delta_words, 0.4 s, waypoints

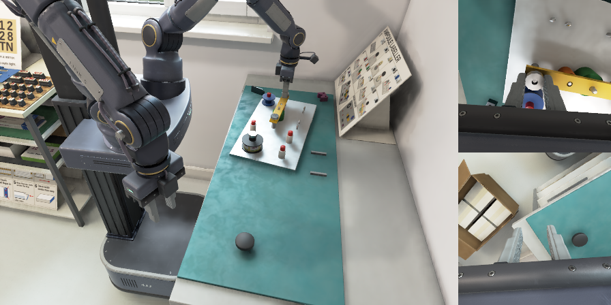R -140 524 424, 0 100 0, 62 0 79, 35. L 215 634 1083, 0 100 0, -23 0 -97, 25. Base. Camera 714, 0 66 75, 100 0 0

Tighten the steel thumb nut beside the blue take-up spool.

R right 0 tipaway 0 L right 1 down 1 away 2 cw 51 close 25 B500500500
